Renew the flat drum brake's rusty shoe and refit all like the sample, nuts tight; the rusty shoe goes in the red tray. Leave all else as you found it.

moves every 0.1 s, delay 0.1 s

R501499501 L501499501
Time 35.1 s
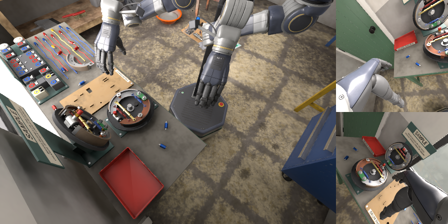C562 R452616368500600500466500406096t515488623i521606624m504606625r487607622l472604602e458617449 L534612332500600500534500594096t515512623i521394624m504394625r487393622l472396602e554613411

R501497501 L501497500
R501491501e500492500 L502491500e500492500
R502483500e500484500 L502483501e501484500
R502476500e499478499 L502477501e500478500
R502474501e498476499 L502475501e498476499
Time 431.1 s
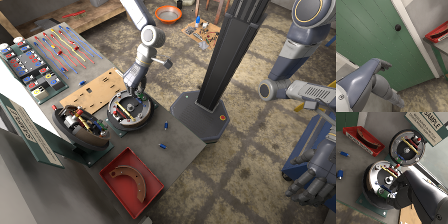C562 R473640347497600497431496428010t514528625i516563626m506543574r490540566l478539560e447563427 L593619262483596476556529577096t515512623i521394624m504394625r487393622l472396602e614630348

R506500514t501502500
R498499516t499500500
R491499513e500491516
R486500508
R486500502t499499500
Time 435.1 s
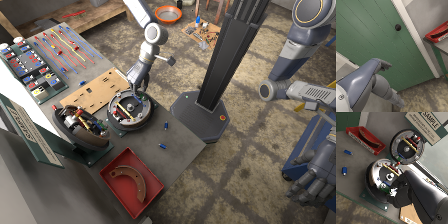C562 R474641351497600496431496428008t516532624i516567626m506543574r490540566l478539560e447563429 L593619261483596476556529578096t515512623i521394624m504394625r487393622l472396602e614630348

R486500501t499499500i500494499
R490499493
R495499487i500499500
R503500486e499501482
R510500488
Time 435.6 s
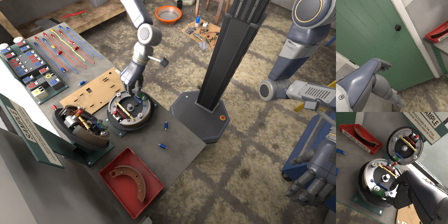C562 R469641349497600497431496428010t512528624i516562626m506543574r490540566l478539560e447561431 L593619262483596476556530577096t515512623i521394624m504394625r487393622l472396602e614630348

R515499493t505505500
R516499499t508508500
R511500507t506508499
R506500514t501502500
R498499516t499499500
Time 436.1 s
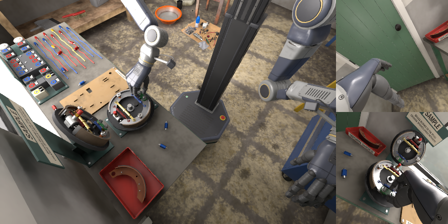C562 R475641349497600497431496428005t517533624i516562626m506543574r490540566l478539560e447563426 L593619261483596476556529578096t515512623i521394624m504394625r487393622l472396602e614630348

R492500514e500491515
R486501508
R486500502
R491499500i500496499
R497499500i500499500
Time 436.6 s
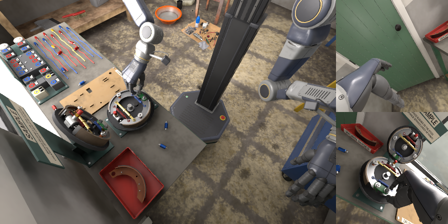C562 R469641352497600497431496428007t515531625i516563626m506543574r490540566l478539560e447560432 L593619262483596476556529577096t515512623i521394624m504394625r487393622l472396602e614630348

hold
hold
R499500494
R499500488
R504499486
R510499488
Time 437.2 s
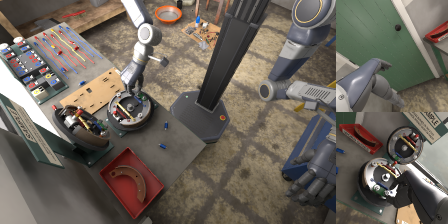C562 R469641350497600497431496428009t514529625i516562626m506543574r490540566l478539560e447561430 L593619262483596476556530577096t515512623i521394624m504394625r487393622l472396602e614630348

R515500493t505505499
R516499499t508508499e500504490
R511499507t505508499
R505500514t501502500
R498500516t499499500
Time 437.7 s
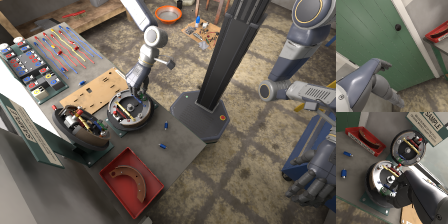C562 R474641348497600497431496428006t516532624i516562626m506543574r490540566l478539560e447563426 L593619261483596476556529578096t515512623i521394624m504394625r487393622l472396602e614630348

R492500514
R486500508i499497499
R486500501t499499500
R490499493e499494496
R495499488e499497488
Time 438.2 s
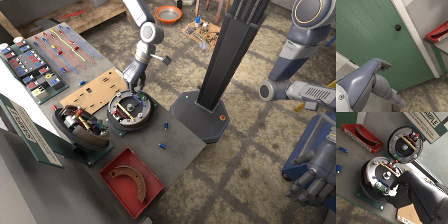C562 R470641352497600497431496428007t516531624i515563626m506543574r490540566l478539560e447561432 L593619262483596476556530577096t515512623i521394624m504394625r487393622l472396602e614630348

R503499486e499502484
R510499488e499505484
R515500493t505505500e500508486
R516500499t508508500e501508490
R512500507t506508499e500504500
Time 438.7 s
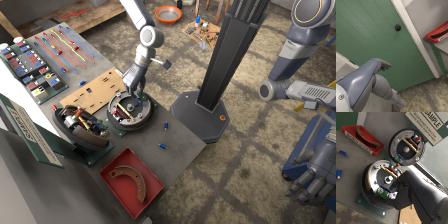C562 R472641347497600497431496428012t512526625i515563626m506543574r490540566l478539560e447562426 L593619262483596476556530577096t515512623i521394624m504394625r487393622l472396602e614630348

R507499514t502503499e500499508
R498499516t499499500
R491500513
R486501508
R486500502
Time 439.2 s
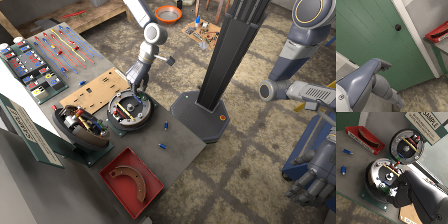C562 R473641352497600497431496428009t516532624i515567626m506543574r490540566l478539560e447561430 L593619261483596476556529578096t515512623i521394624m504394625r487393622l472396602e614630348

R489499494i501497499
R495499487i500499500
R504500486
R510499488e499503482
R515499493
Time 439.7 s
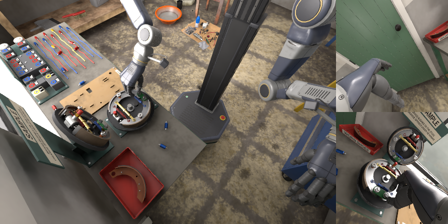C562 R469641349497600497431496428011t510527625i515562626m506543574r490540566l478539560e447561429 L593619262483596476556530577096t515512623i521394624m504394625r487393622l472396602e614630348

R516499499t509507499
R512500507t507508499i500501500
R507500514t502502500
R498499515t499499500
R491500513e501493514
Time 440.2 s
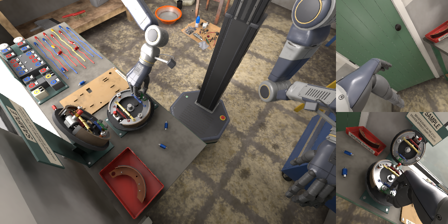C562 R475641350497600497431496428005t517533624i515563626m506543574r490540566l478539560e447563427 L593619261483596476556529577096t515512623i521394624m504394625r487393622l472396602e614631348

R486500508i499497499e501490510
R486500502i500495499
R489500494i500496499
R495499487i500499500
R504499486
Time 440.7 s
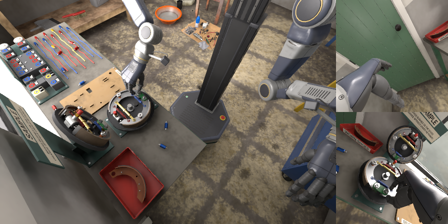C562 R469641351497600497431496428007t516531624i515563625m506543574r490540566l478539560e447559431 L593619262483596476556530577096t515512623i521394624m504394625r487393622l472396602e614630348

R510499488
R515500493t505505500
R516500499t507508500e500504489
R512499507t505508499
R506499513t503504499
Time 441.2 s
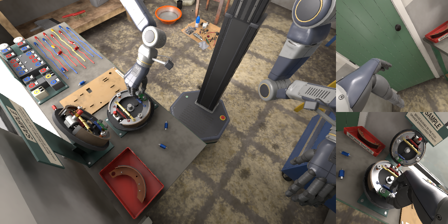C562 R473641347497600497431496428008t515530625i515563626m506543574r490540566l478539560e447562425 L593619262483596476556529577096t515512623i521394624m504394625r487393622l472396602e614630348

R498500516t500499500
R491500514
R486500508t498498500
R486500501t499499500
R490499493i500496499
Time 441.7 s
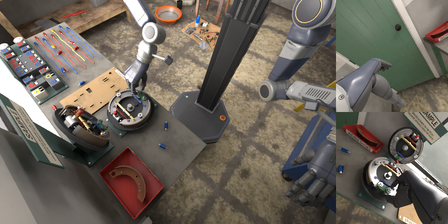C562 R471641352497600497431496428008t516531624i515565626m506543574r490540566l478539560e447560431 L593619261483596476556529577096t515512623i521394624m504394625r487393622l472396602e614630348

R495499488i500499499e499496488
R503500486
R510499488i500501500
R515499493
R516500499t508507499
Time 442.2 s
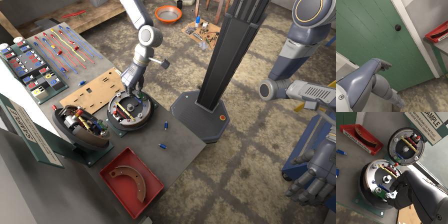C562 R470641348497600498430496428013t509525625i516562625m506543574r490540566l478539560e447560427 L593619262483596476556530577096t515512623i521394624m504394625r487393622l472396602e614630348

R511500507t506508499
R507500514t501502499
R499499516t499500500e500495513
R492499513t498498500e500491514
R486500508
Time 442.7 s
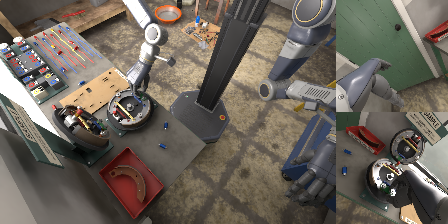C562 R475641351497600496431496428007t516532624i516566626m506543574r490540566l478539560e447561428 L593619261483596476556529577096t515512623i521394624m504394625r487393622l472396602e614630348

R486500502i500494499
R489499493
R495500487i500499500
R503500486
R510499488
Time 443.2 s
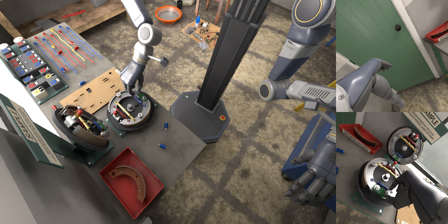C562 R468641350497600497430496428008t514529624i516562625m506543574r490540566l478539560e447559429 L593619262483596476556530577096t515512623i521394624m504394625r487393622l472396602e614630348

R515499493t506505500e499504486
R516499499t508508500e500504490
R511500507t506508499e500504500
R507500514t501502500e500500507
R498499516t499499500
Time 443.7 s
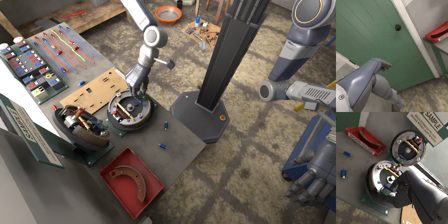C562 R474641348497600497431496428006t516532624i516562625m506543574r490540566l478539560e447561425 L593619261483596476556529578096t515512623i521394624m504394625r487393622l472396602e614630348

R491499513
R486500508
R486500503
R491500500i500497499
hold
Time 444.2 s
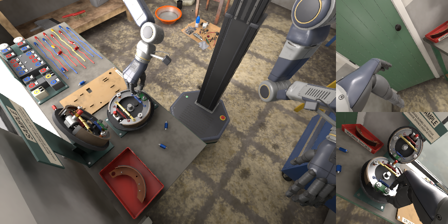C562 R470641352497600497431496428007t516531624i516563626m506543574r490540566l478539560e447559431 L593619262483596476556530577096t515512623i521394624m504394625r487393622l472396602e614631348

Ri499500500
hold
R501498501t500498500i500502500
R501492501
R501485501
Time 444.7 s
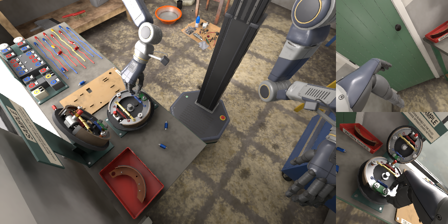C562 R469641352497600497431496428007t515531624i515563625m506543574r490540566l478539560e447558432 L593619261483596476556529577096t515512623i521394624m504394625r487393622l472396602e614631348

R501485501e500485500
R501489501e500488499
R501494500
hold
hold
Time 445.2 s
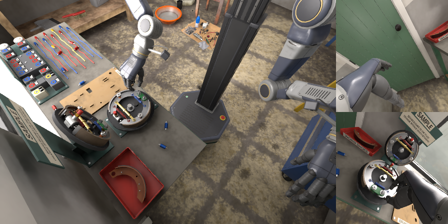C562 R469635352497600497431496428009t515529624i516564625m506543574r490540566l478539560e447553432 L593619261483596476556530577096t515512623i521394624m504394625r487393622l472396602e614630348

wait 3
Rt500496501i499507502
Rt499483503i498520503
Rt499469501i499533500
Rt500465498i500534497
Rt501474496i501523496
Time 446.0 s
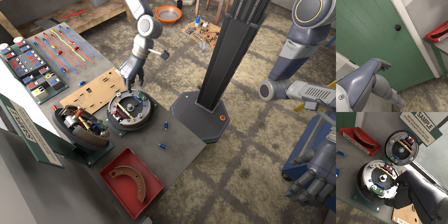C562 R469635352497600497431496428034t514514627i514583628m506543574r490540566l478539560e447553432 L593619262483596476556529577096t515512623i521394624m504394625r487393622l472396602e614630348

hold
hold
hold
R501498501500498500500t500504501i500496501
R501496500500497500500t500511501i500488501
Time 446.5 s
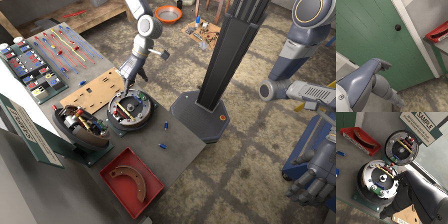C562 R469635352497600497431496428071t515488623i515605624m506543574r490540566l478539560e447553432 L593619262483596476556529577096t515512623i521394624m504394625r487393622l472396602e614630348

R501495499500496500500t500513501i500488501
R502496499500496500500t500512498i500491499
R502497498500497500500t500510493i500491490
R502498498501497500500t500512486i500489484
R503499497501496500500t500511485i501489484
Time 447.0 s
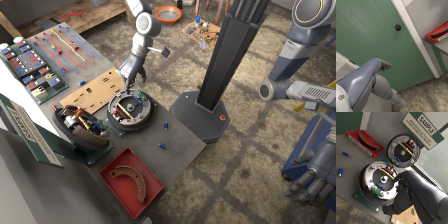C562 R470633351498600497435496424046t516505622i515588624m506543574r490540566l478539560e447551433 L593619262483596476556529577096t515512623i521394624m504394625r487393622l472396602e614630348

R503500497500496500500t501512488i501490490
R503502498500496500500t501512494i501490497
R502503499500496500500t501508498i501490500
R502504499500496499500t501509500i501495500
R501504500500497499500t500505500i500497500
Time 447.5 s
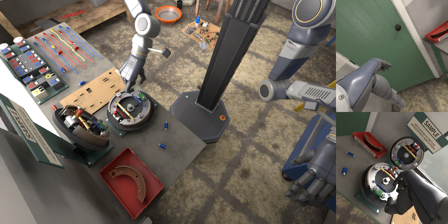C562 R471634350498600498441497419019t517523607i517570608m506543574r490540566l478539560e447550432 L593619262483596476556529577096t515512623i521394624m504394625r487393622l472396602e614630348

R501504500500497500500t499497499i500498498m500500499r500500499l501500499
R501504501500496500500t500497500i500497500m500501500r500501500l501500500
R501504501500496500500t500501500
R500504501500497500500t501503500m500500501r500500501
R501504500500497500500t500502500
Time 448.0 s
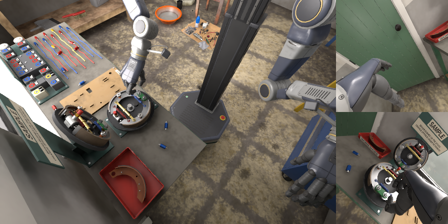C562 R471637350499600498447498415015t517525607i517566608m506544574r490540566l479539560e447551433 L593619262483596476556529577096t515512623i521394624m504394625r487393622l472396602e614630348

R501503501500496500500t500502499i500497499m500500499r500500499l500500499
R501503501500496500500t500502500i500500499m501500500r500500499l499500500
R500504501500497500500t500501499i500498499m500500499l500500499
R500504500501496500500t501501500i500501500m500500501r500500501l500500501
R500504501501496500500e500496497
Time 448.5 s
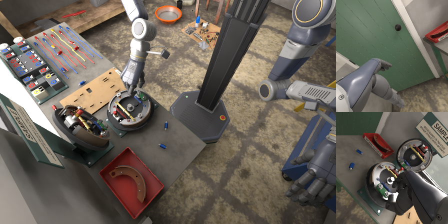C562 R471639350499600498453498412011t517528606i518565607m507543574r490540565l478539559e447551433 L593619262483596476556529577096t515512623i521394624m504394625r487393622l472396602e614630348

R501504501500496500500e500496498
R501504501500497500500e500500499
R500504500500497500500e500501498
R500504500500496500500
R501504501500496500500
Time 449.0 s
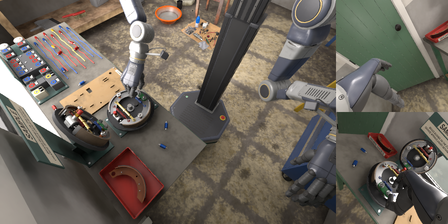C562 R471642350499600499459499409010t518529606i518565607m506543574r490540566l479539560e447550433 L593619262483596476556529577096t515512623i521394624m504394625r487393622l472396602e614630348

R501504501500496499500
R501504501500496499500
R500503501500497500500
R500503500500497500500
R501504500500496500500
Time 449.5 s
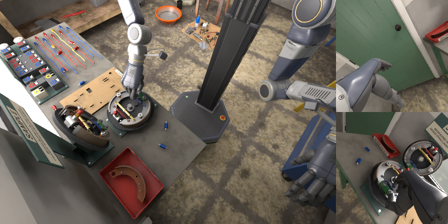C562 R471644350500600500466500406010t518529606i518565607m506543574r490540566l479539560e447550433 L593619262483596476556529577096t515512623i521394624m504394625r487393622l472396602e614630348

hold
hold
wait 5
Rt499505500i500495500
hold
Rt500504500
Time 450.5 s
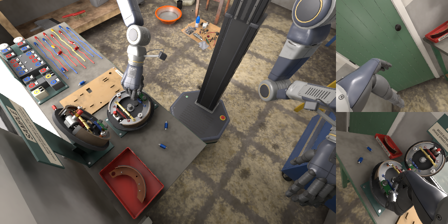C562 R471645349500600500469500405009t518530606i518564608m506543574r490540566l479539560e447550432 L593619262483596476556529577096t515512623i521394624m504394625r487393622l472396602e614630348

R500500501t500498500i500495500
Ri500495500
Ri501495500
Ri501495500
R501499501t500503499i500498499r500500499l500500499
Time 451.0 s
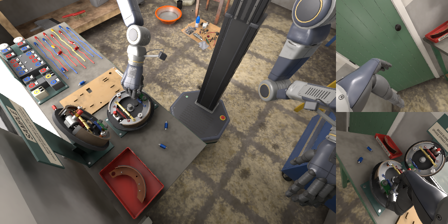C562 R471645350500600500469500405006t517530607i518557608m506543574r490540566l479539560e447550432 L593619261483596476556529577096t515512623i521394624m504394625r487393622l472396602e614630348

Rt501508497i501494496m500500497r500500497l500500497
Rt502512495i502490493l501500497
R501499501500507500500t501511494i502489493m500500497r500500497
R501500501500520500500t502512494i503487492m500500497r500500497l501501497
R501500501500529500500t501512494m500500497r500500497e499531492
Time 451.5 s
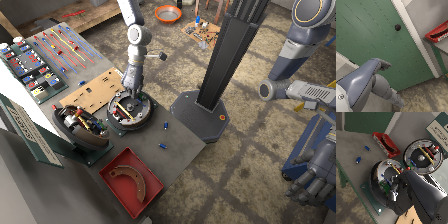C562 R471645350500600500461500408003t517533607i519557608m506544571r490540563l479539557e447551433 L593619262483596476556530577096t515512623i521394624m504394625r487393622l472396602e614630348

R501500501500532500500m500500497r500500497
R501500501500532500500m500500497r500500497l500500498e500528480
R501500501500532500500
R501500501500532500500m500500497r500501497l500500498
R502500501500532500500e506526472
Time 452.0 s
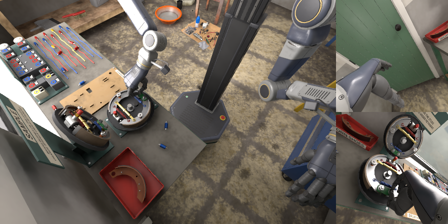C562 R471645350500600500416500445002t516533607i518557608m506544567r490540559l479540553e447567426 L593619262483596476556529577096t515512623i521394624m504394625r487393622l472396602e614630348

R502500501500532500500m500500497l500501498
R502500501501532500500
R502500501501525500500t504511493i503487492m500501498r499501499
R502500501500512501500
Re501500494
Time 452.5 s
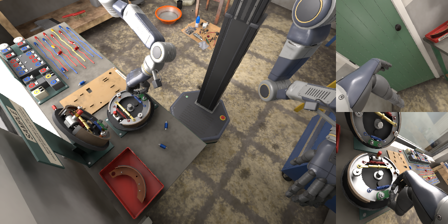C562 R471645350500600500400500494002t515534607i518557608m506544563r490541557l478541551e451580413 L593619261483596476556529577096t515512623i521394624m504394625r487393622l472396602e614630348

Ri503487492r500502499l500501499
hold
Rt502506497i501493497r500501500
Rt500499500i500499500r500499500l500499501
Rt500498500i500501500
Rt500497501i500503500r500499500
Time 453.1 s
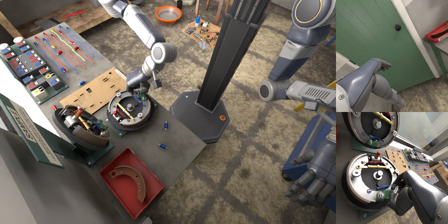C562 R471645350499600500400499494002t515534607i518557609m506545563r490543556l478542551e451580412 L593619262483596476556529577096t515512623i521394624m504394625r487393622l472396602e614630348

Rt500496500i500504499
Rt500495500i499508499m500499503r500499502l501500502
Rt501498499m500500506r500497503l501499504
Rt502500500i499504500m500500506r500499506l501499503
Rt502501500m500500506l501499505
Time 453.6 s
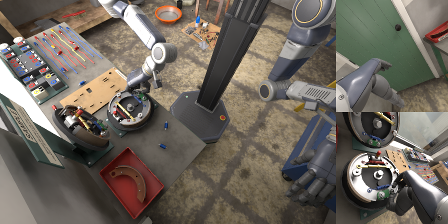C562 R472645350499600500400499494012t515528606i518565608m506544566r490541558l478540553e451580412 L593619262483596476556529577096t515512623i521394624m504394625r487393622l472396602e614630348

Ri500499500m500500505r500500503
R500497501500496500500m500499504r500500502l500499504
R500494501500489500500m500500503r500500502l500500502
R501492501500484500500r500500502
R502492500500483500500r500500502
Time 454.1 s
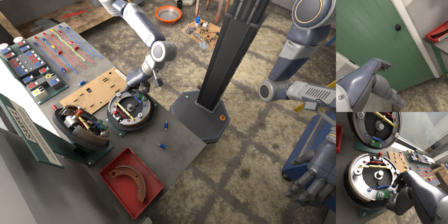C562 R471644350499600500401499487011t517529606i517565608m506543573r490540564l478539559e451579414 L593619261483596476556529577096t515512623i521394624m504394625r487393622l472396602e614630348

R503493498500483500500r500500502e495484509
R504495496500482499500e496484508
R505497495500482500500e496487509
R505498495499483500500e497489509
R505499495499483500500e498490508
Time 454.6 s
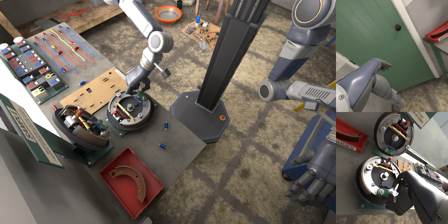C562 R473641349499600500411500455011t517529606i517565608m506544574r490540566l479539559e448571419 L593619262483596476556529577096t515512623i521394624m504394625r487393622l472396602e614630348

R505499495500482500500e498490508
R506500495500482500500e498489507
R505501495500483500500e498489507
R505501495500483499500e499490507
R505502496500483500500e499492507
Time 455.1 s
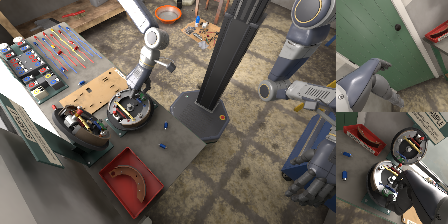C562 R476641345499600500430500428011t517529606i517565608m506544574r490540566l479539559e447565423 L593619262483596476556529577096t515512623i521394624m504394625r487393622l472396602e614630348

R504504497499483500500e499490507
R502506498499483500500
R501506500500483500500
R500506501500482500500
R500504501499486500500
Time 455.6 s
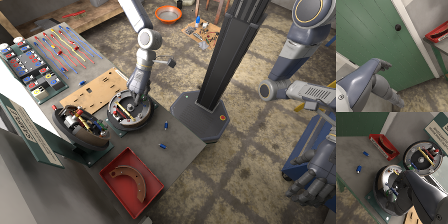C562 R477644344499600500457500410011t517529606i517565608m506544574r490540566l479539559e447560426 L593619262483596476556530577096t515512623i521394624m504394625r487393622l472396602e614630348

hold
hold
hold
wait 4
Rt500505500i500495500
hold
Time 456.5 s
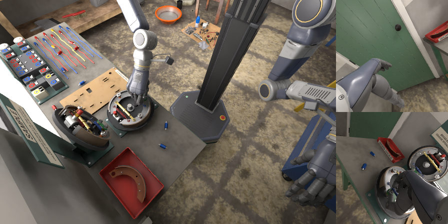C562 R477645344500600499469499405011t517529606i517565608m506544574r490540566l479539559e447558428 L593619262483596476556529577096t515512623i521394624m504394625r487393622l472396602e614630348

Ri501495500
Rt500498500i500495500
Ri501495500
R500500500i500495500
Ri501495500
